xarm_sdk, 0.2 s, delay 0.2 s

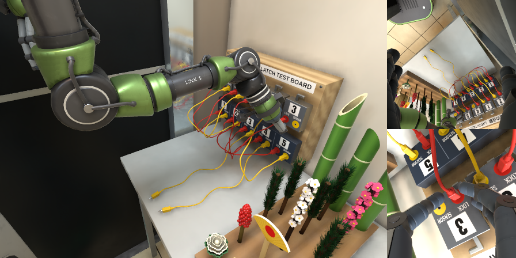R 262 -692 1023, 43 -62 -66, 89 18 41, 27, tips 0 -18 145, 12 18 146, -12 34 150. L 308 -92 1224, 8 -21 -97, 96 -26 14, 126, tips 0 75 145, 12 -74 147, -12 -74 147. Base. Camera -282 -404 1370, 83 -4 -56, -5 -100 0
right.set_servo_cartesian([261.6, -692.4, 1023.0, 148.2, 39.0, 80.0])
right.set_gripper_position(182)
right.move_thumb(0.0, -18.2, 145.1)
right.move_index(11.5, 18.0, 146.4)
right.move_middle(-11.5, 33.8, 150.0)
left.set_servo_cartesian([308.3, -91.7, 1223.5, 172.0, 10.6, 73.1])
left.set_gripper_position(850)
left.move_thumb(0.0, 75.2, 145.4)
left.move_index(11.5, -74.1, 146.5)
left.move_middle(-11.5, -74.1, 146.5)
base.move(0.0, 0.0, 0.0)

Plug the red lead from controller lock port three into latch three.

right.set_servo_cartesian([263.4, -690.7, 1020.9, 148.4, 38.9, 80.2])
right.set_gripper_position(155)
right.move_thumb(0.0, -17.4, 145.1)
right.move_index(11.5, 18.2, 146.4)
right.move_middle(-11.5, 24.8, 148.8)
left.set_servo_cartesian([309.4, -92.0, 1223.2, 172.1, 10.5, 73.2])
base.move(-0.2, 0.2, 0.0)
